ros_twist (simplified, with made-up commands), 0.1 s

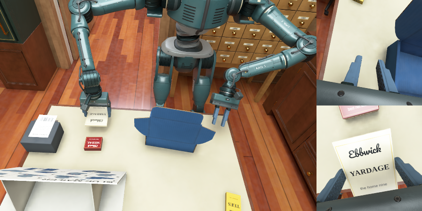R 416 -447 63, 1 0 -100, 4 -100 0, 94. L 478 88 119, 62 -17 -77, -14 -98 10, 30. Base. Camera 1026 -233 809, -67 6 -74, 0 100 8

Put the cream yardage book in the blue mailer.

right_twist: {linear: {x: -0.003, y: 0.030, z: 0.132}, angular: {x: 0.03, y: 0.02, z: 0.14}}
right_gripper: {position: 0.089}
left_twist: {linear: {x: 0.000, y: 0.000, z: 0.000}, angular: {x: 0.00, y: 0.00, z: 0.00}}
left_gripper: {position: 0.030}
cmd_vel: {linear: {x: 0.000, y: 0.000}, angular: {z: 0.00}}
